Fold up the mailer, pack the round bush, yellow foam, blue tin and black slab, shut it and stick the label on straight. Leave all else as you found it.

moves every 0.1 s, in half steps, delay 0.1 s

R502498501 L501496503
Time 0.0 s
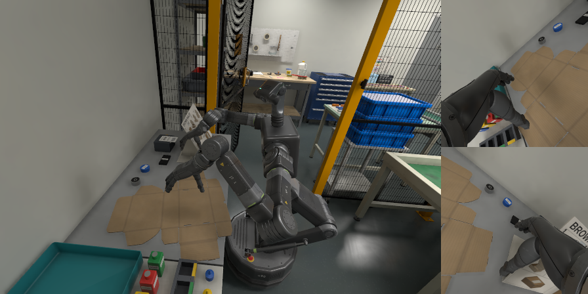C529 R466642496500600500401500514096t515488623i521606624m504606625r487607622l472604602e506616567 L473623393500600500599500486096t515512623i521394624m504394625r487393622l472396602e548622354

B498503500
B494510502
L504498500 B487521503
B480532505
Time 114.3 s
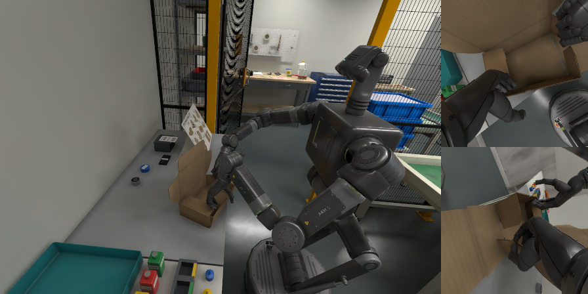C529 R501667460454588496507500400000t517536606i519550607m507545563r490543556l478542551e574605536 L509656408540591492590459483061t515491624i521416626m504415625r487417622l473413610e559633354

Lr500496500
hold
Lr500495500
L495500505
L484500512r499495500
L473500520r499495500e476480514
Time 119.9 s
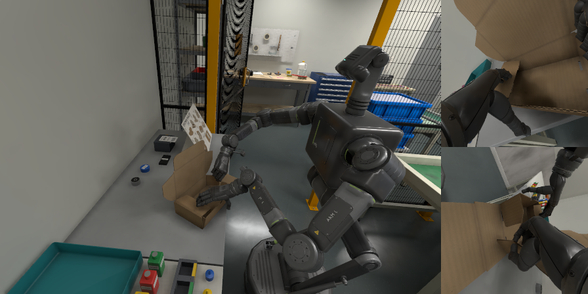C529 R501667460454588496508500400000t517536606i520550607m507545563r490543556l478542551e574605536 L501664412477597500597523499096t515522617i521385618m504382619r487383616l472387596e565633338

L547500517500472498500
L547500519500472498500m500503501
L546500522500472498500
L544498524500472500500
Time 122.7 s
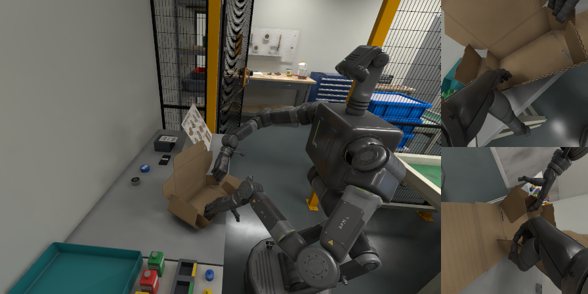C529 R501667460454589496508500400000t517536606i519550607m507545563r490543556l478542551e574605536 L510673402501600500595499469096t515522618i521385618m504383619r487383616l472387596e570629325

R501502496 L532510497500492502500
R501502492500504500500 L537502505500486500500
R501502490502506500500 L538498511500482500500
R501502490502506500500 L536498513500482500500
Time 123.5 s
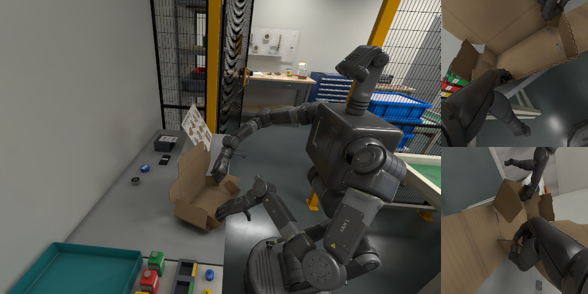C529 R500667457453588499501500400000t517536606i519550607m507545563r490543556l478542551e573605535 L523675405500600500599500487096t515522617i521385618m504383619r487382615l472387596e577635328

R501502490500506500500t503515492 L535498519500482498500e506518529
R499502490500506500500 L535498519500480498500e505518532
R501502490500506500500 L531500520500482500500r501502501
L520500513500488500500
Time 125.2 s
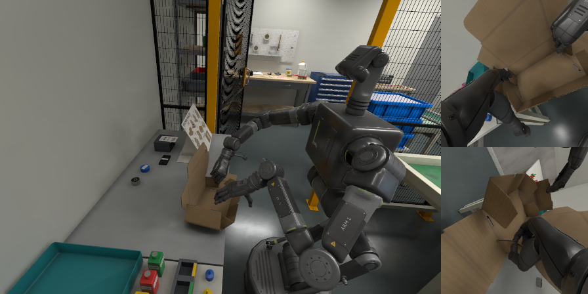C529 R500667455453588502496500400000t517536606i519550607m507545563r490543556l478542551e572606533 L518646398492600501598509482096t515522617i521384618m504383619r488383616l472387596e570628325

Ri503487490 L445476399503520506500
L447506403501516506500
L453524416501512506500
L469544450
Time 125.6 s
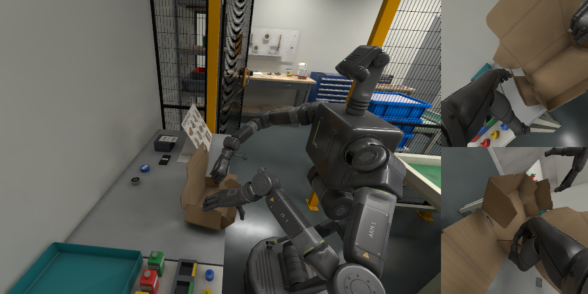C529 R500667455453588502496500400000t517536606i519550607m507545563r490543556l478542551e572606533 L508642380488599503594512469096t515522617i521384618m504383619r488383616l472387596e577616307

L483554478
L494542499
hold
hold
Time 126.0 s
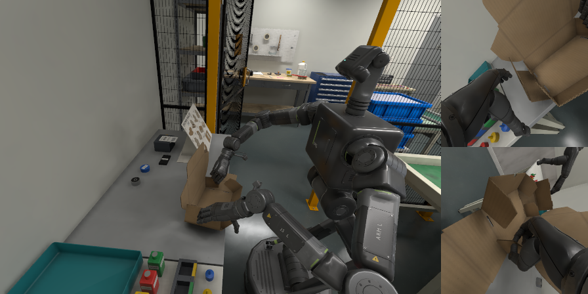C529 R500667455453588502496500400000t517536606i519550607m507545563r490543556l478542551e572606533 L504651375487599504594513468096t515522617i521385618m504383619r488383616l472387596e582615304

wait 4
L502496502
hold
hold
hold
R502502500 L509498519503498504500
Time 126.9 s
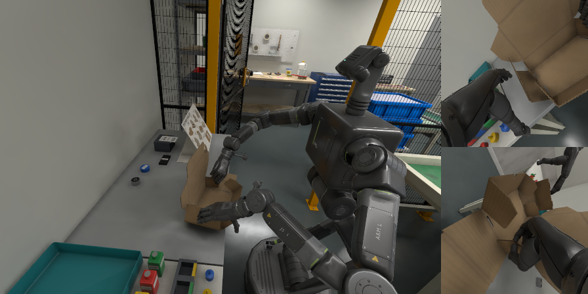C529 R500667455453588502496500400000t517536606i519550607m507545563r490543556l478542551e572606533 L504650375487599504594513468096t515522617i521385618m504383619r488383616l472387596e582616304

L517500536503496506500e498516512
R502504502 L526500551503494510500
R504504501 L526500551502492512500
L522504555505492518500
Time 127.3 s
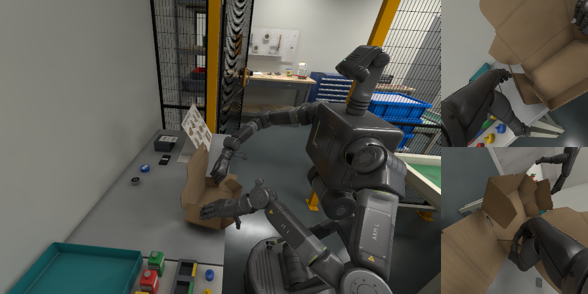C529 R500667455453588502496500400000t517536606i519550607m507545563r490543556l478542551e572606533 L506650381483598505594517471096t515522617i521384618m504383619r488383616l472387596e581618306

L516510556507492521500
L513516551508490527500
L509520545506486529500
L504520540504480526500
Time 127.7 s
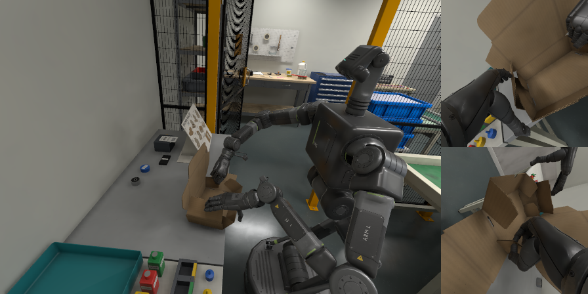C529 R500667455453588502496500400000t517536606i519550607m507545563r490543556l478542551e572606533 L509652391470595508592531477096t515522617i521384618m504383619r488383616l472387596e584628313

L495516537503476520500
L489510538502470514500
L483506539501466508500i501500500
L481504539500462502500
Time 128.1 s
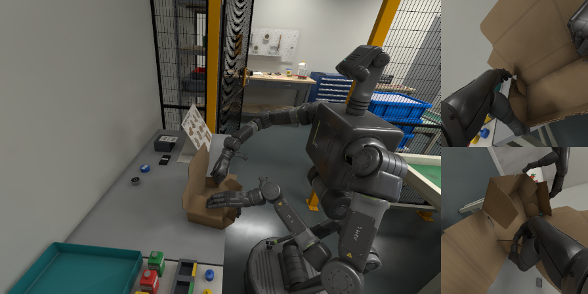C529 R500667455453588502496500400000t517536606i519550607m507545563r490543556l478542551e572606533 L508655399455589503589545495096t513523617i521384618m504383619r488383616l472387596e588643331

R500502500 L481504537500462500500t502500500e476532598
L483502535500464498500i501500501
L484500531500466498500t502499500
L491500520500478498500
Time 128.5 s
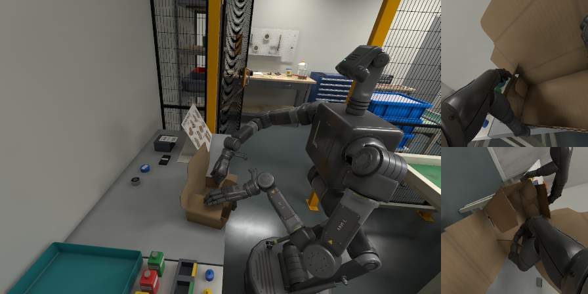C529 R500667455453588502496500400000t517536606i519550607m507545563r490543556l478542551e572606533 L505656405455589494588545515096t514523617i521384618m504383619r488383616l472387596e585647345

hold
hold
hold
Lt502500500
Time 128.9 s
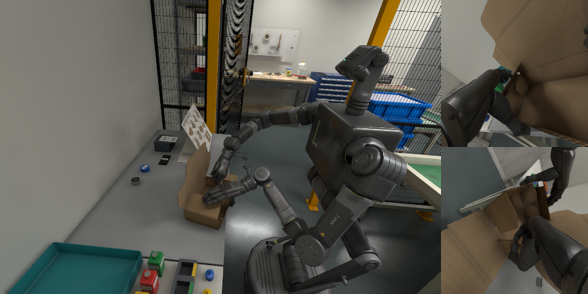C529 R500667455453588502496500400000t518536606i519550607m507545563r490543556l478542551e572606533 L504656408457589489586545523096t515522617i522384619m504383619r488383616l472387596e583648352

Li499501500
Lt502501500
L500500498
hold
Rt503515491i503487491
hold
Lt500500501
L500500500500498500500
L499500504500490500500
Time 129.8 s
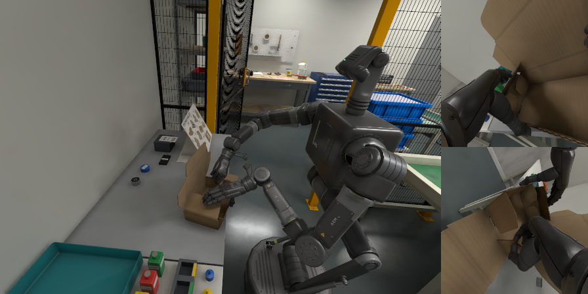C529 R500667455453588502496500400000t518536606i519550607m507545563r490543556l478542551e572606533 L504656407457590489587545523096t516523617i521384618m504383619r488383616l472387596e583648352

L495500509500480500500t500499500i500501500
R500500500 L494500511498474500500t501498500
L494498511498474502500
L497498507500482502500
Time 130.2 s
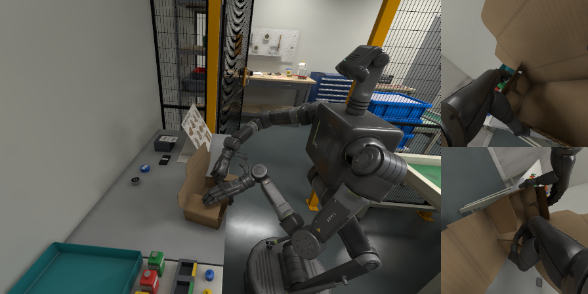C529 R500667455453588502496500400000t518536606i519550607m507545563r490543556l478542551e572606533 L503657409459589482582545535096t513522617i521384618m504383619r488383616l472387596e582649361

Lt503499500
L500498500500498500500
Lt504500500
Li501500500
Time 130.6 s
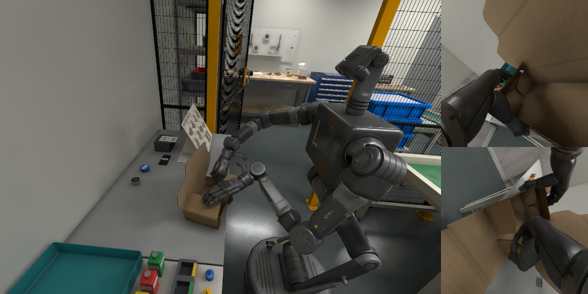C529 R500667455453588502496500400000t518536606i519550607m507545563r490543556l478542551e572606533 L503657409459589481581545538096t514521617i521384618m504383619r488383616l472387596e582649363

R502500498
R502498498 L501500504502500498500t504501500
R500496498 L500504516503500493500
L502510526506500489500
L502514530508502485500i500501501
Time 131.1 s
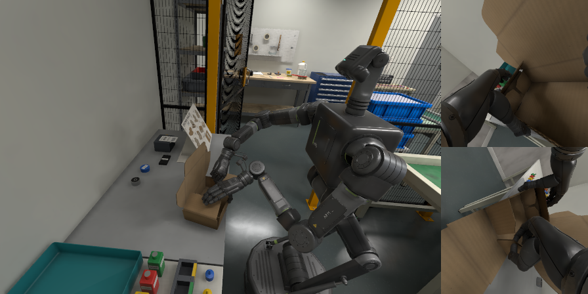C529 R500667455453588502496500400000t518536606i519550608m507545563r490543556l478542551e572606533 L503657411461590482582543538096t515522617i521384618m504383619r488383616l472387596e582649364

L502516526508506483500
L499518522507510481500
L498516516508510483500
L499510508
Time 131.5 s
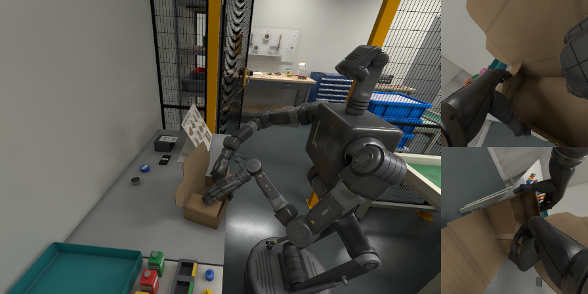C529 R500667455453588502496500400000t518536606i519550608m507545563r490543556l478542551e572606533 L503661417473596489589530535096t516522617i521384618m504383619r488383616l472387596e581648369

hold
hold
L496510501503508492500t501500501m500501501e492496489
L492520499506514483500
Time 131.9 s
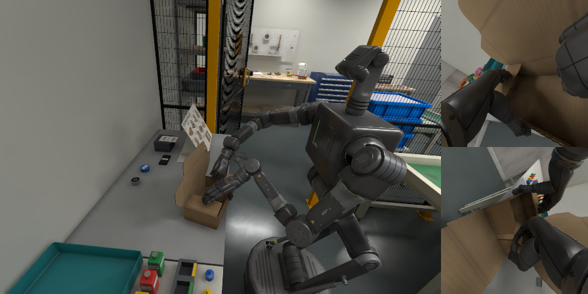C529 R500667455453588502496500400000t518536606i519550608m507545563r490543556l478542551e572606533 L503662418475596491591526533096t516523617i521385619m504382619r488383616l472387596e580648369

L489526494507514481500m501502501
R500498498 L492526489506508485500t500499500
L497520490503504492500
R500498498 Lr499502500
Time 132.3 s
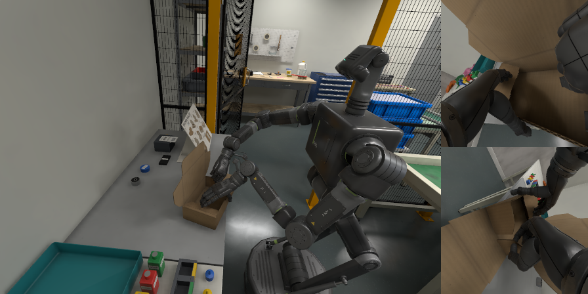C529 R500667455454589502496500400000t518536606i519550608m507545563r490543556l478542551e572606533 L502666418484599496595517527096t516523618i521385619m504384620r488381615l472387596e579647367

Lt500499500r499503501
Lt500499500m500500499
Lr499504502
L506502489501502494500t500499500
L517496479504510483500
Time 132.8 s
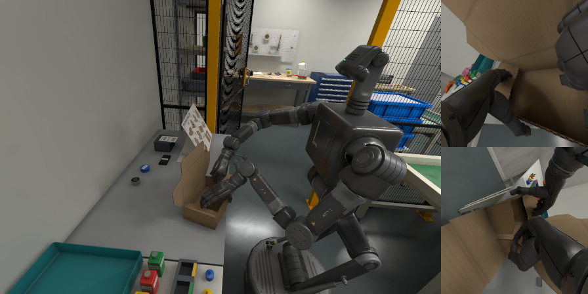C529 R500667455453589502496500400000t518536606i519550608m507545563r490543556l478542551e572606533 L502666418484599496595516527096t516522617i521385619m504384619r488381615l472387596e579648366

L520488473504516473500r498504502
L514482474503522467500r498504502e474486477
L505478479503524465500t499501500e449472471
L499478482503524463500r498503501e434460461
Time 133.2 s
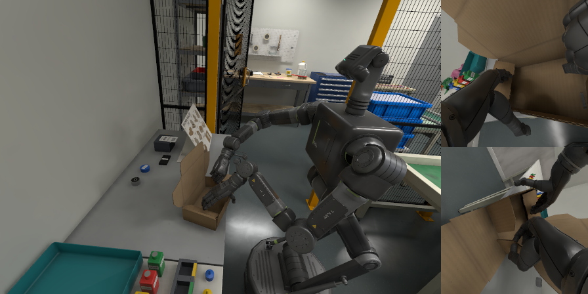C529 R500667455453588502496500400000t518536606i519550608m507545563r490543556l478542551e572606533 L505664414501600498599499515096t516521617i521385619m504384619r488384616l472387596e578647363

L499478482502522461500e429450460
L499480482502522461500e434448465
L499478480502522461500r499501500e447456479
L501480480500524462500r499500500
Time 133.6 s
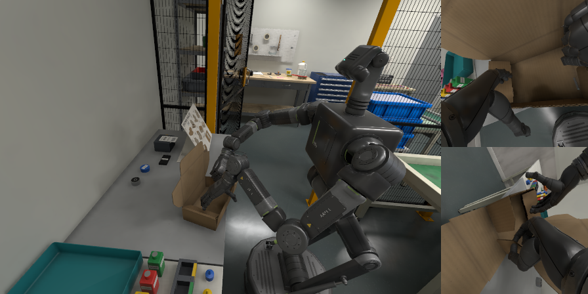C529 R500666455453589501496500400000t518536606i519550608m507545563r490543556l478542551e572606533 L506660411525597498597475499096t515522617i521385619m504384619r487385616l472387596e565638356

L502482486502518469500
L501490492501510482500r498499500
hold
Lr498499500
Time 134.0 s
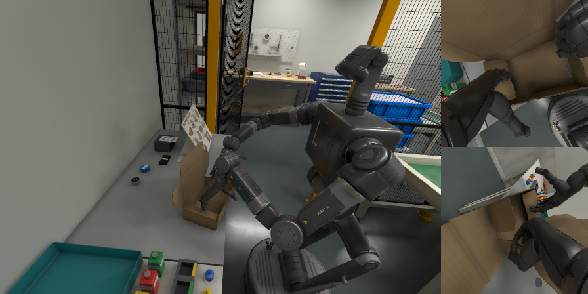C529 R500666455453589501496500400000t518536606i519550608m507545563r490543556l478542551e572606533 L507657409541591495591459488096t515522617i521385619m504384619r487384616l472387596e559633355

hold
L501500496500502500500t500497502i500503502m500501502r499501501l500503502
L499500490500514500500t500491505i500509505m500507505r500507505l500508506
L494500485500526500500t500488506i500512506m500511506r500511506l500511507
L491500481500536500500t500489505i500513505m500513504r500512504l500511507
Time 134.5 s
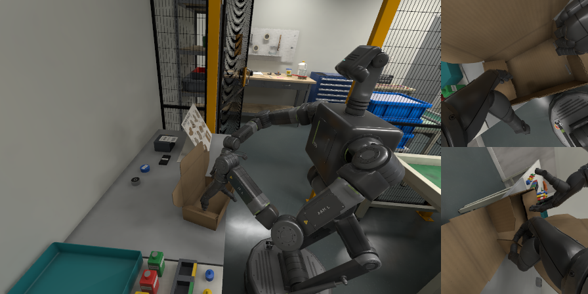C529 R500666455453589501496500400000t518536606i519550608m507545563r490543556l478542551e572606533 L506657408540591492590459483096t515518620i521390622m504388622r488387618l473393601e559633355

L491500481500538500500t501488503i500511502m500512502r499513502l500509505
L491500481500540498500t501490502i500509501m500511501r499511501l500504502
L491500481500538498500t500493500i500510500m499512500r499513501l500503501
L491500483500538500500t500491500i500512500m499512500r499513500l500506503
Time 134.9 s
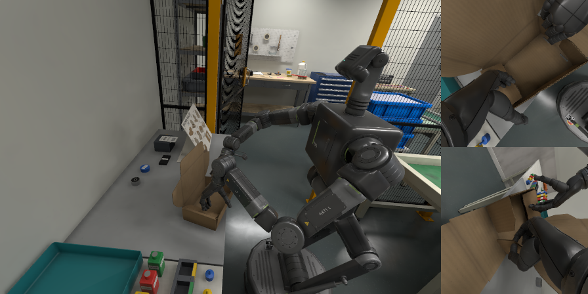C529 R500666455453589501496500400000t518536606i519550608m507545563r490543556l478542551e572606533 L504657404536591481581459458082t515502625i521406626m504405626r489404622l473405607e557630350

L490500487500538500500t500490500m500510500r499511500l500506502
L491502491500540500500t500491500i500504500m500505500r499505500l499505501
L489504494500540500500t500497500i500501500m500502500r499503500
L489504494500540500500t500498500m500501500
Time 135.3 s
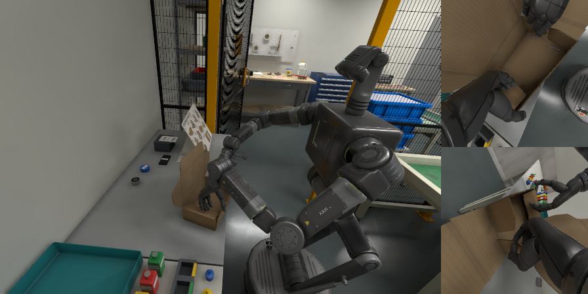C529 R500666455453588502496500400000t518536606i519550608m507545563r490543556l478542551e572606533 L502657402531591473569459441063t515493625i521415625m504414625r488415621l473412609e555628349

L489504494500540500500t500497500i500504500m500502500
L491502493500540500500t500489500i500507500m500504500
Rt503516490i503488492 L493502493500540500500t501482498i499510499m500505499
L493500493500540500500t500502500i500497500m500499500r499497501
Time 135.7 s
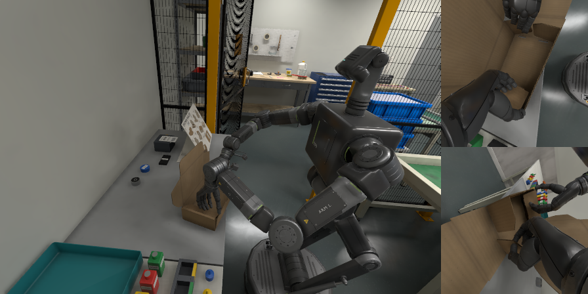C529 R500666455453589502496500400000t518536606i519550608m507545563r490543556l478542551e572606533 L499658401521591465548459423048t515483625i521422625m504418625r488417621l472412609e553625348

L493500493500540500500
L493500493500540500500r499497501
L495500493502540500500r500497500
L495500493502540500500
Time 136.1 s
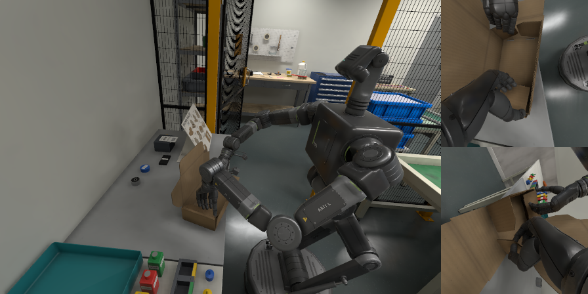C529 R500666455453589502496500400000t518536606i519550608m507545563r490543556l478542551e572606533 L497659400511591461525459412060t515490625i521416626m504416625r487415622l472412609e551622348

L495498491504540499500r500498500
L493500491510538501500
L492504489516536500500
L492506489522534499500r500501500
